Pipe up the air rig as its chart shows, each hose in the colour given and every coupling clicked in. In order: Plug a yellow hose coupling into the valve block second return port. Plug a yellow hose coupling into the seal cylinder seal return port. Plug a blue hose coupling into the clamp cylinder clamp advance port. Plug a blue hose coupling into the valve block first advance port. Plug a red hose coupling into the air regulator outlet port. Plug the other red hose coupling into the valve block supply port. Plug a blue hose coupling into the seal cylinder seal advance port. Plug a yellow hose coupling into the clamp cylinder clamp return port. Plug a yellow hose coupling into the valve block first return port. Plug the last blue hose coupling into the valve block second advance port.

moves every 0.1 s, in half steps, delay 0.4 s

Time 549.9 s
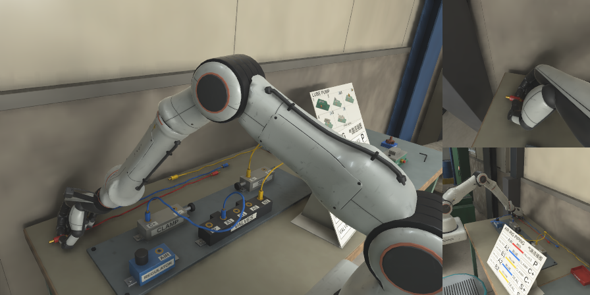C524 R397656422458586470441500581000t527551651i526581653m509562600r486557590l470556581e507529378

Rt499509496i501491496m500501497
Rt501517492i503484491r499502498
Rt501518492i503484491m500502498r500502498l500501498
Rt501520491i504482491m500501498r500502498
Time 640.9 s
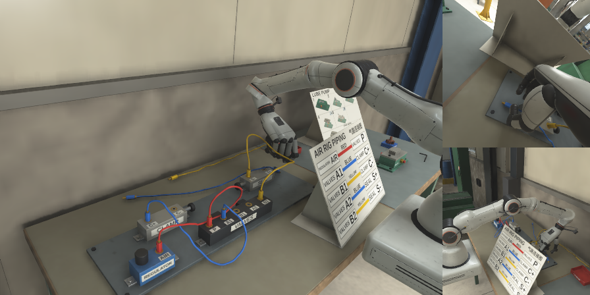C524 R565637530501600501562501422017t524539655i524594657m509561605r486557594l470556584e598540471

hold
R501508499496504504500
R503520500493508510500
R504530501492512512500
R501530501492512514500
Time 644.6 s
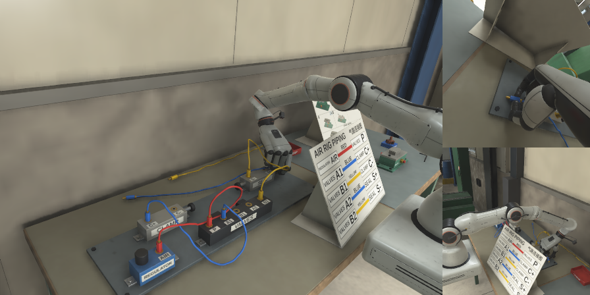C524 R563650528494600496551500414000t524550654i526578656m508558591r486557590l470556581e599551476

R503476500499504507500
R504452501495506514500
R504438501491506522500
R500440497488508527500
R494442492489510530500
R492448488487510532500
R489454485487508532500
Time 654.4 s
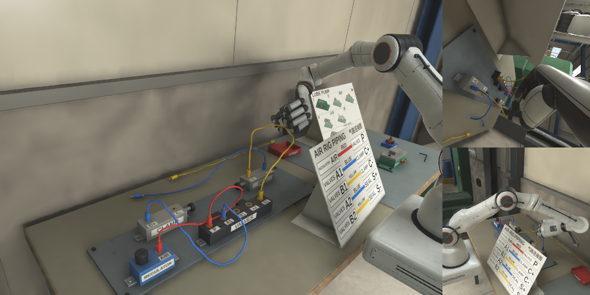C524 R555598519418549470541514410001t525549653i526581655m509562604r486557593l470556584e623522474

R481480491527476503500i500502501
R483482492527478503500
R481482494526476505500
R481482494526476505500
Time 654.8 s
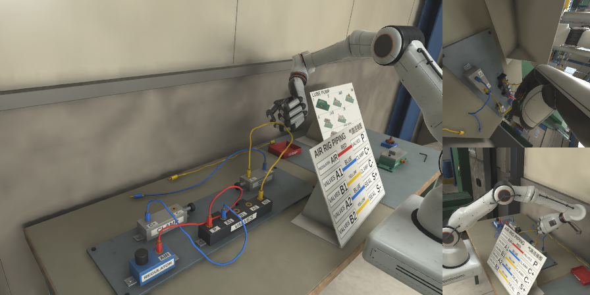C524 R551594517422554467555533423000t525552653i526580656m509561605r486557593l470556584e620517469

R479484494526474502500
R480484492526474502500
R479486494524474503500
R483486495524474503500
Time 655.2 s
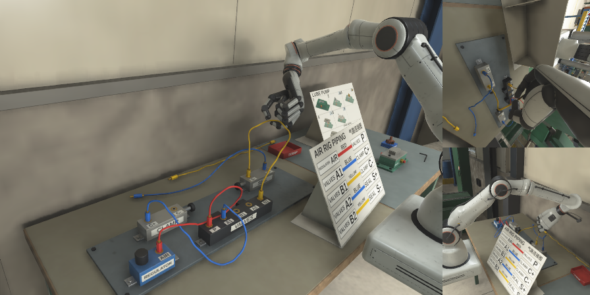C524 R546590516427558464567550445000t525552655i526581657m509562605r486557594l470556585e616511462

R480488495524474503500
R480488495524474503500
R480488495523474502500
R479488497523474502500
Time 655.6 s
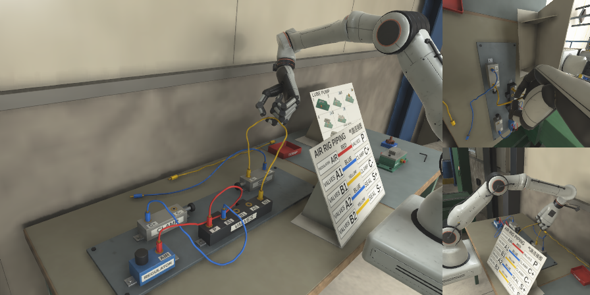C524 R542588515432563462574559467000t525552655i526581657m509562605r486557594l470556585e614508458

R479490497524472500500
R477492495524472500500
R479492497523472502500
R477492498523472502500
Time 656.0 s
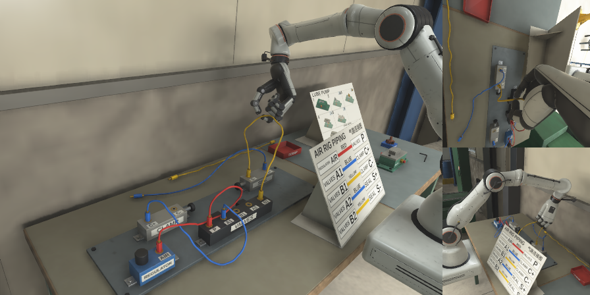C524 R538586514439568460576564493000t525552655i526581657m509562605r486557594l470556585e612505453

R477492498521472501500
R477494498521472501500
R477494498521470501500
R477496498521470501500
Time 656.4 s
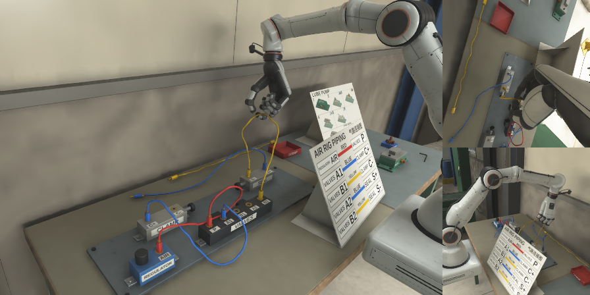C524 R534585513447575459574564520000t525552655i526581657m509562605r486557594l470556585e610502448

R477498498521472501500
R477498498521472501500
R474498498521470498500
R474498498521470498500
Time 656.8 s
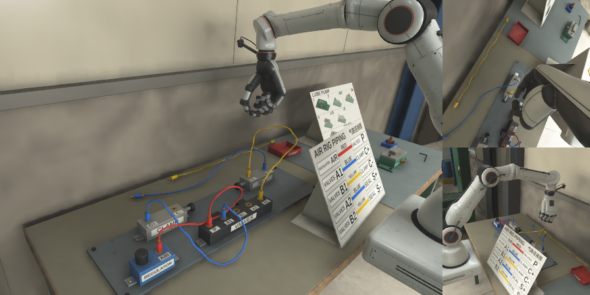C524 R529584513456581460566559546000t525552655i526581657m509562605r486557594l470556585e608501444

R474500498520470499500
R476500500520470499500
R476504500520472499500
R476504500518472498500
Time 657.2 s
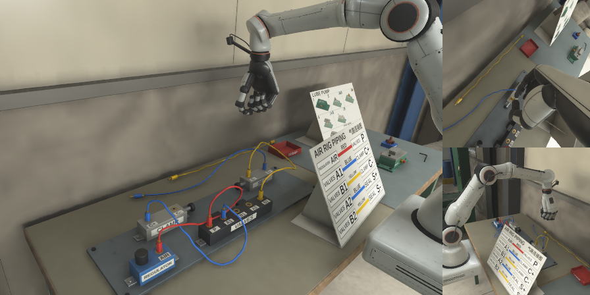C524 R524584513465587464554550568000t525552655i526581657m509562605r486557594l470556585e607499440

R474504498518470498500
R476504500518472498500
R486502498511482500500
hold
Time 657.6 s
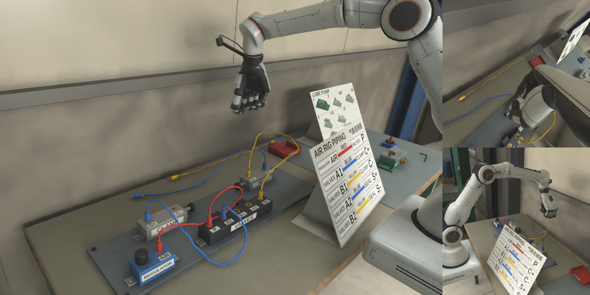C524 R518586514475592470536538585000t525552655i526581657m509562605r486557594l470556585e606498437

hold
hold
hold
R504498501
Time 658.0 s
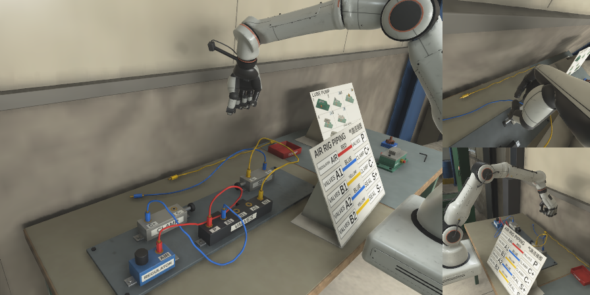C524 R513587514482596476519527594000t525552655i526581657m509562605r486557594l470556585e605498435

R506498503
hold
hold
hold
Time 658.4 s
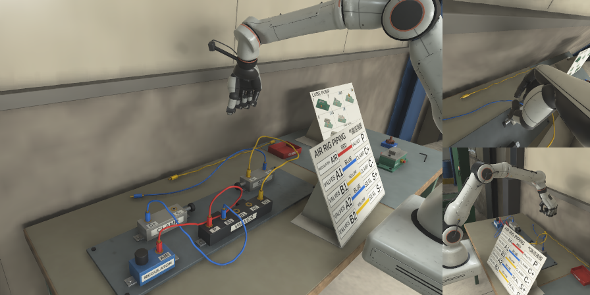C524 R513587514482595477519527594000t525552655i526581657m509562605r486557594l470556585e605498435

hold
hold
R489504498508488497500
R477508498515474495500
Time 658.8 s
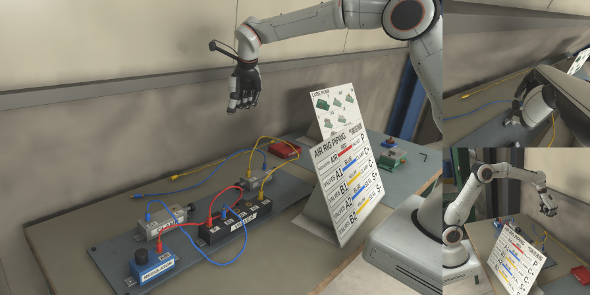C524 R514587514482595476520527594000t525552655i526581657m509562605r486557594l470556585e605498435

R472510496518468495500
R473510497520468496500
R473508497520470496500
R473510497518468495500
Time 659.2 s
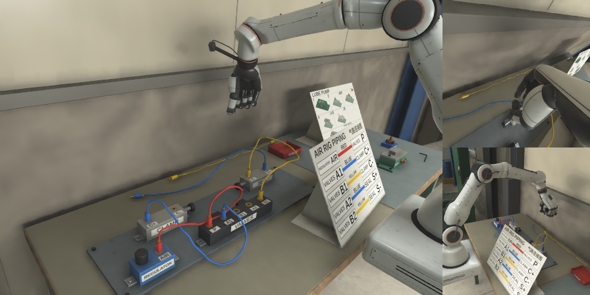C524 R513587515483596478517525595000t525552655i526581657m509562605r486557594l470556585e605498435

R473510500517468496500
R474512498517468496500
R476512497517468496500
R473514497517468496500
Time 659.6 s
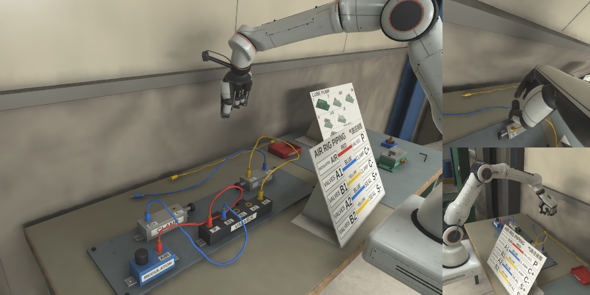C524 R507590515492599488494511599000t525552655i526581657m509562605r486557594l470556585e603498433

R474514498517470496500
R476514497517470496500
R476514497517468496500
R476514497515468495500
